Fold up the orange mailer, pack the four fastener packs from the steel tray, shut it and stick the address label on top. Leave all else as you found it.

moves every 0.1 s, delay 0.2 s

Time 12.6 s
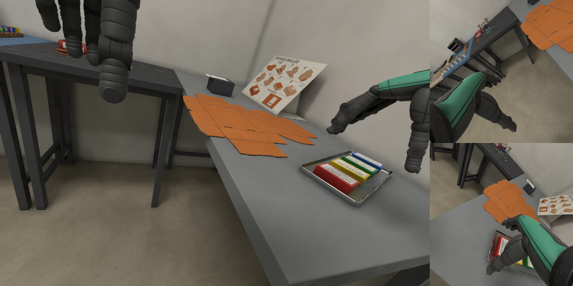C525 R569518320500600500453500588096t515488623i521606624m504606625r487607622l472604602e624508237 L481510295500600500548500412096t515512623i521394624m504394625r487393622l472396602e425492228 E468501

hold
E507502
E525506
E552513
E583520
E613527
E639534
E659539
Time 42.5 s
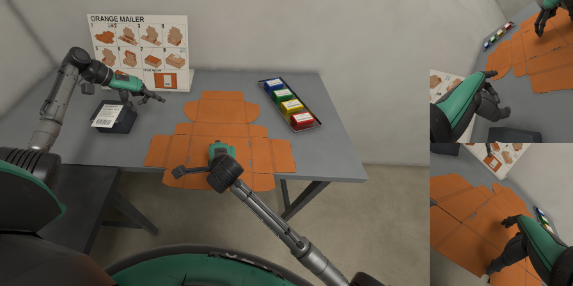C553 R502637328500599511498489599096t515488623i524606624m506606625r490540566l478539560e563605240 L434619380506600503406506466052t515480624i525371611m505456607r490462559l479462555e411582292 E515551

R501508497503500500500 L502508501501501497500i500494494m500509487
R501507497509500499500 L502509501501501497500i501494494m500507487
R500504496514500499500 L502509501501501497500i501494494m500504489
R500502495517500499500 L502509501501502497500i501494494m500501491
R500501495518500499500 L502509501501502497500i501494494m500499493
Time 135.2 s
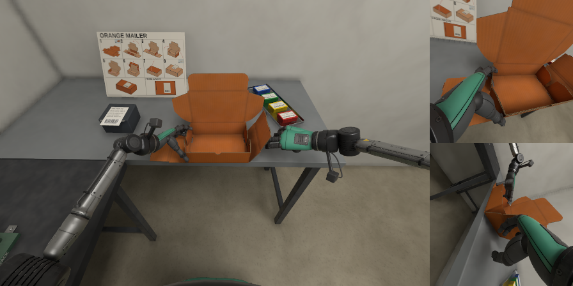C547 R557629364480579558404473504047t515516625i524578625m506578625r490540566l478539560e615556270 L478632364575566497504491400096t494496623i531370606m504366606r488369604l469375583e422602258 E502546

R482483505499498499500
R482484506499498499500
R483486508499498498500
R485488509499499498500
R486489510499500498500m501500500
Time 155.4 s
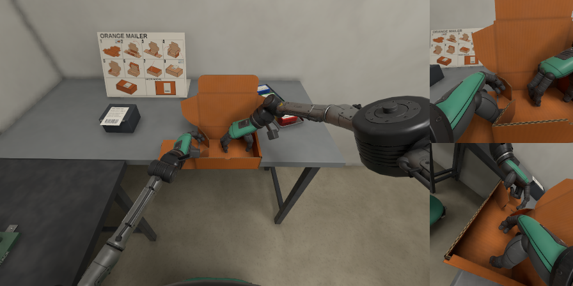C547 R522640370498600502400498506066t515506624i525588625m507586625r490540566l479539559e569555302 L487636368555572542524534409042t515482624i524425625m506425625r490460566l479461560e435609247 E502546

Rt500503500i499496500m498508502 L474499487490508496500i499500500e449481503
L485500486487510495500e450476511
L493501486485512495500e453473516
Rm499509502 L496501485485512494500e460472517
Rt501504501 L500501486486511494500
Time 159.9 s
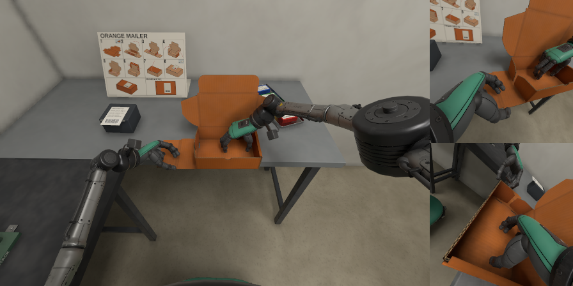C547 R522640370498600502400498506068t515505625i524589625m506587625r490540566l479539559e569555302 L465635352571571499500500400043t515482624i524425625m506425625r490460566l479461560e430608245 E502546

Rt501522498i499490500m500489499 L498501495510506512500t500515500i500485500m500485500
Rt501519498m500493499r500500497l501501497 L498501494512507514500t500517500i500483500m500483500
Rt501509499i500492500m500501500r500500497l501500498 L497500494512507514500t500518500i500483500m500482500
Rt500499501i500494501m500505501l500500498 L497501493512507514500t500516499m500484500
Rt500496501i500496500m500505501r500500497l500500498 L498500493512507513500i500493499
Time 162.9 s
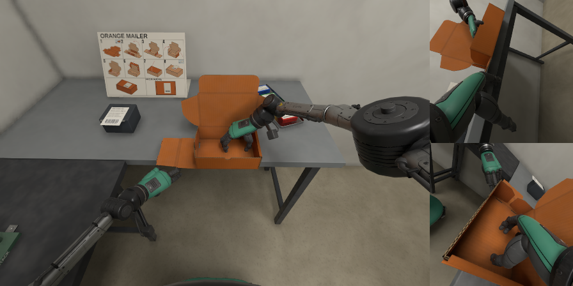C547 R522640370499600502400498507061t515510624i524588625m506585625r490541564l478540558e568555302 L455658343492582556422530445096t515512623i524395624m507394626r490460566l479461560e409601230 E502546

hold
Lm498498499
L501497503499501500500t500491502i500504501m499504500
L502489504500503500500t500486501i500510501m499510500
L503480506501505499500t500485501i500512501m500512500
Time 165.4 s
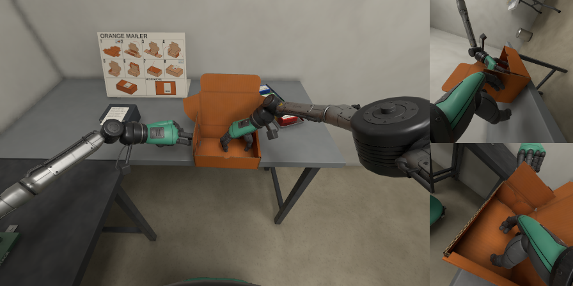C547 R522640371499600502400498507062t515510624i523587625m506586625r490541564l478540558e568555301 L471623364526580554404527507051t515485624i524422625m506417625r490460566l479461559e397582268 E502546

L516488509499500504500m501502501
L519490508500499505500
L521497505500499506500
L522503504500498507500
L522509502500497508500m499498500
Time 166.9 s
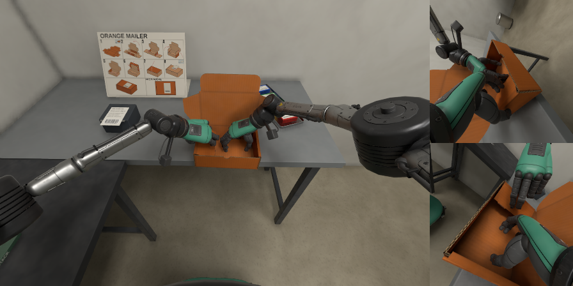C547 R522640371499600502400498507062t515510624i523587625m506586625r490541564l478540558e568555301 L489628368497585553400497500051t515485624i523417626m506421626r490460566l479461559e410580283 E502546

Li501503499
Li501504499
L500502502t500498500i500502499m500503499
L499505503500501502500t500495500i500505500m500506499
L498507503500501504500
L498509504500501505500t500496500i500505500m500504500
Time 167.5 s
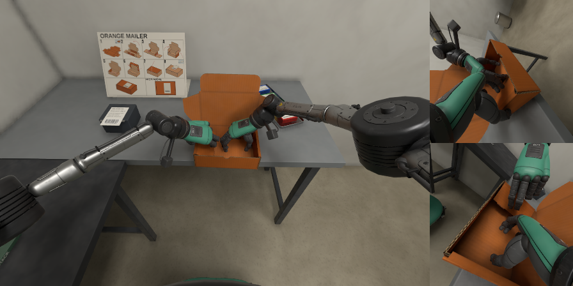C547 R522640371499600502400498507062t515510624i523588625m506586625r490541564l478540558e568555301 L489629367497585553400496500049t515484624i524418625m506422625r490460566l479461559e410580283 E502546

L499509505500501505500t500502500i499500500m500504500
L499509505500502505500m500504500
L498509505500502505500i500499500m500504500
L498510504500501504500t501492499i500504500
L498510504500501504500m500502500r500500498l500500499
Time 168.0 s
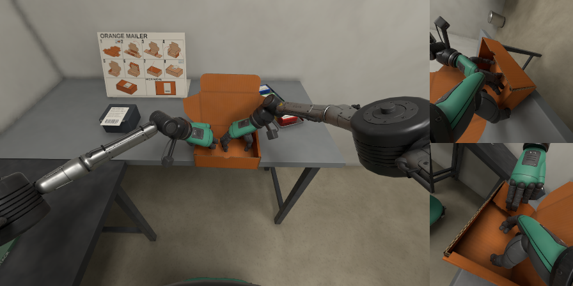C547 R522640371499600502400498507062t515510624i523588625m506586625r490541564l478540558e568555302 L489632369492584554401488503044t515483624i523420625m506429625r490460566l479461559e412580285 E502546

L498510505500501504500
L498509505500501505500l500500498
L499508504500501504500r500499499
L499506504500501503500
L499504503r500500499
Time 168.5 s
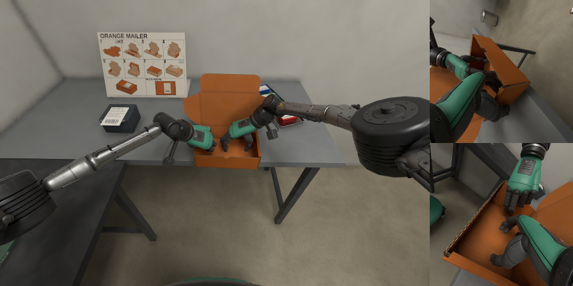C547 R522640371499600502400498507062t515510624i523588625m506586625r490541564l478540558e568555302 L487636370487583554402481505034t516475623i523423625m506430625r490460564l479461558e415580286 E502546

L498502502l500499500
hold
L499502502500500499500
L500501502
hold
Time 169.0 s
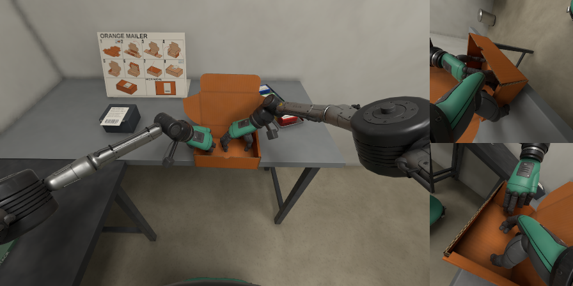C547 R522640371499600502400498507062t515510624i523588625m506586625r490541564l478540558e568555302 L487637370486583555402480506034t516475623i523423625m506430625r490460563l478460557e415580286 E502546

R500501502500500500500
hold
hold
Lt500496500i500504500m500505499
Lt500494500l501500499
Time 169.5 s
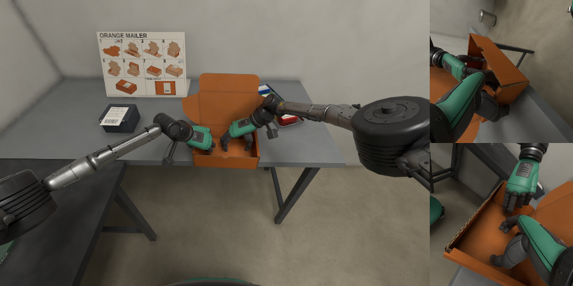C547 R522640371498600502400498507063t516508624i524587625m506586625r490541564l478540558e568555301 L487637370487583555402480506034t516475623i523424625m506430625r490460563l478460557e415580285 E502546

Lt500493499i500505500m500506499r500500499
R502508497 L502501499t500491498i500504499m500506498
R503516495500498499500 L504501498t500490497i500505499m500507498r500499498l500500499
R503519494 L506501498500500501500t500488497l500500499
R503519494 L506501498t501487497i500503500l500500499
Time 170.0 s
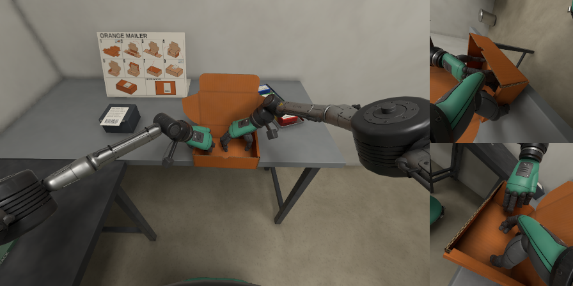C547 R522640371498600502400498507063t515508624i524587625m506586625r490541564l478540558e568555301 L487637370487583555402480506027t515473624i523429625m506434624r490460562l479460556e415580286 E502546

Lt502484496i500503500m500505499
Lt502482496
L503500500499500499500t503481495m500505499
L502500500499500498500t503479494i499503499
Lm500506498r499500499l500500499
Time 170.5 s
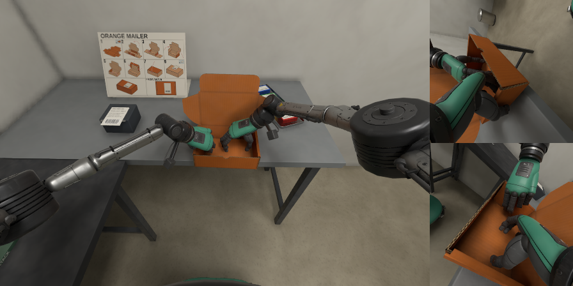C547 R522641371498600503400498506064t515508624i523586625m506586625r490541564l478540558e568555302 L487637370486582555402480505026t515474624i523431625m506437624r491459561l479460555e416580287 E502546

L502500501t503478493i499504499m500508497
L502500501500500499500t503478493i500504499
Lt503477492i500505499m500509496
L501500500499500499500t504476492m500510496r500499499
L501500501499500499500t504473491i499508499m500513496
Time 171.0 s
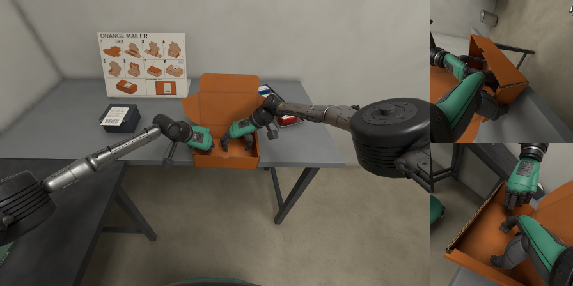C547 R522641371498600503400498507064t515508624i523587625m506586625r490541564l478540558e568555302 L487637370488583555402482505024t515473624i523432624m506436625r490459560l478460555e415580286 E502546

Lt504472490i499509498m499513495
L502500501t504472490i499509498m499514495l500499499
Lt504471489i499509498m499515494r500500499
Lt504470488
Lt504470487i499508497
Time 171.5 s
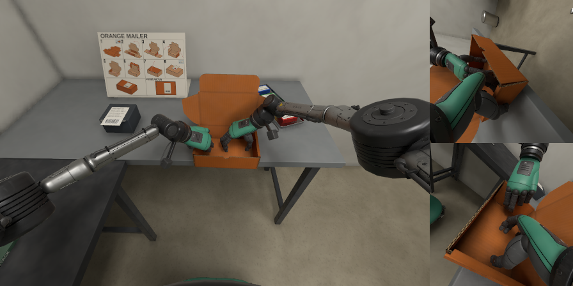C547 R522641371498600503400498506064t515508624i523586625m506586625r490541564l478540558e568555302 L486637370489583555402483506020t515470624i523434625m506437625r490458559l478459554e414580286 E502546

Lt504470487m499513494
Lt505470486i500506498l501500499
Lt505470486m500512494r500499499
Lt505469485i500505499
Lt505468485m500512494
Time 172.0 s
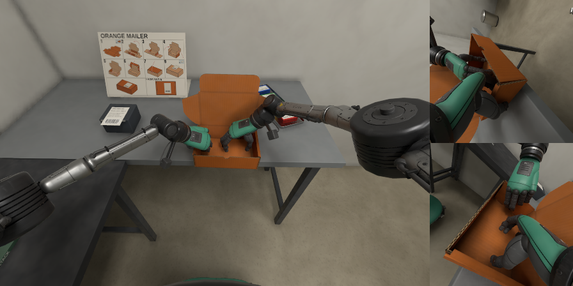C547 R522641371498600503400498506064t515507624i523586625m506586625r490541564l478540558e569555302 L486637370489583555402483505012t515467623i523439623m505442624r490458559l478459553e414580286 E502546

Lt504468484i499505498m499512493
Lt505467483i499505498m499512493r500500499
Lt505466482m499512493
L505500500499501497500t502482493i500502499m499506497
L503499500499501493500t500501501i500499501m500499501r500500501
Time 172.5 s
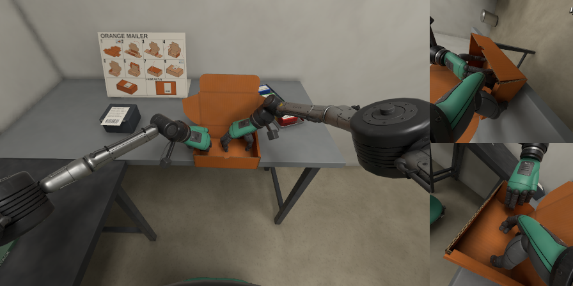C547 R522641371498600503400498506064t515507624i523586625m506586625r490541564l478540558e569555302 L485637370488583555402483505008t516465622i522441622m506444623r490457557l479459553e414580286 E502546

L501498500499500490500t500501500
L498498500499499490500
L495498502499499490500
L493499503499500490500i500502500
L494500503499500492500t500498500i500504500
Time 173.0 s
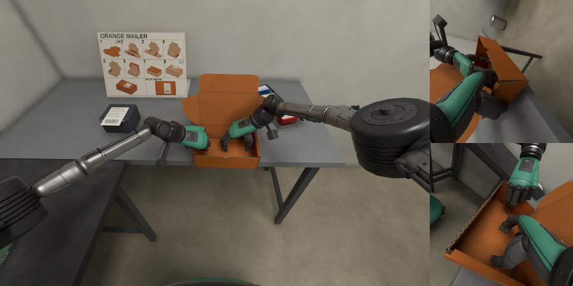C547 R522641371498600503400498506064t514508624i523587625m506586625r490541564l478540558e568555302 L485636370498584554400495505012t516468623i522440623m506443624r490457558l479459553e412581283 E502546

Li500504499m500502499
Li500505498
Li500506498m499504498
Li500506498
L498502503i499507498m499504498
L498504503i499507497m500505498
L497507503i498508497
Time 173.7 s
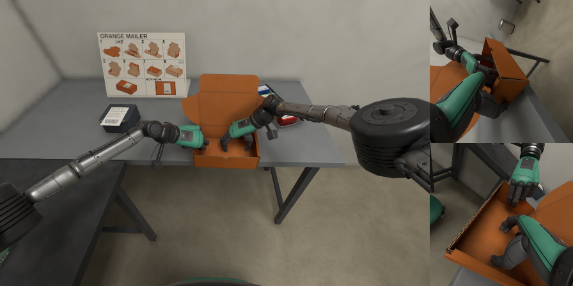C547 R522641371498600503400498506064t514508624i523587625m506587625r490541564l478540558e568555302 L484635370506585553400504505011t516466623i523441624m506441625r490457558l479459553e410582281 E502546

L497510503m500504498
L496512503i499507497m500504498
L496514503i499507497
L495517503t500499499i499507497r500501500
L495519502
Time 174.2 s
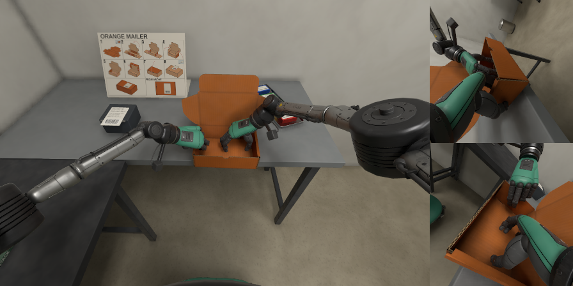C547 R522641371498600503400498507063t514508624i523587625m506587625r490541564l478540558e568556302 L484636370507584554400505506009t516467623i522443623m506443623r490457558l479459552e410583281 E502546

L495521502
L494522502r500501502
L494523501t499501501i501495502m500498501r500503511l500502507
L493523501t500496500m500499501r500503510
L493524501t500491498i501497501m500501500r501502507l501500503
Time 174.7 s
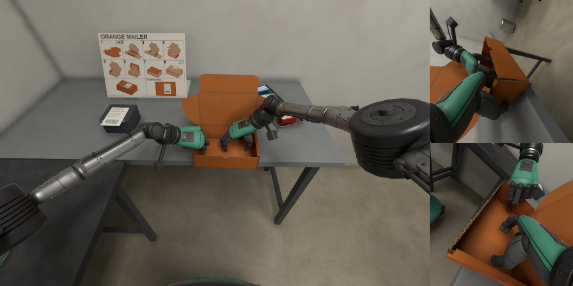C547 R522641372498600503400498507063t514509624i522587625m506587625r490541564l478540558e567556303 L485637371507584554400505505009t516468623i522445622m506444623r490457555l478459552e411583282 E502546

Lt501489497r501500502l501499498
L495525502t500493498i500501500r500499500
Lt500496499i500499501m500502500l501499498
Lt500497500m500501501l501499498
Lt500498500i500498501m500500501l500499498
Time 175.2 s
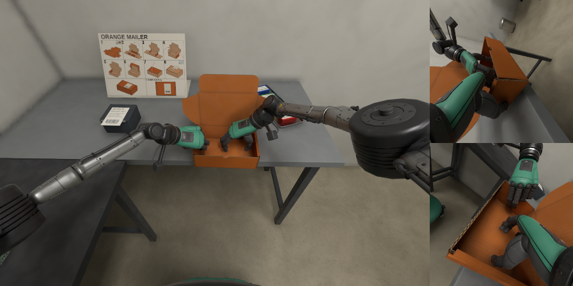C547 R522641372498600503400498507063t513509624i522587625m506587625r490541564l478540558e568556303 L484636371507583555400505505010t516466623i523441623m506443624r490457556l479460556e410583282 E502546

L494523501497500502500t501488497i499503499m499504498r501502504l500500499
L494520501497500504500t503473489i498511496m499511494
L494518501497500505500t505460479i497518493m499517490r501501503l501500499
L495515501498500506500t505461478i498516493m499518490r500500502l500499498
L495513501498500506500t505461478i498517493m500519490r500500501
